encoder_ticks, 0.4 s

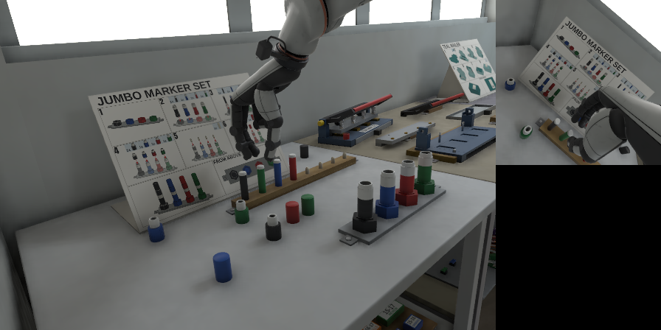R joints -21 16 90 -12 44 -10, 683 257 964, 0 0 -100, 94 34 0, 31, tips 21 40 176, 34 93 178, 9 93 178, -14 57 93, -30 56 84. Torso joints 376. Base. Camera 60 553 1167, 87 -37 -32, -42 -90 -10
1812,2225,3069,1908,2547,1932,31,21,40,176,34,93,178,9,93,178,-14,57,93,-30,56,84,376,0,0,2048

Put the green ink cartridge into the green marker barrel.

1812,2233,3099,1920,2503,1945,31,21,40,176,34,93,178,9,92,178,-14,57,93,-30,56,83,376,0,0,2048
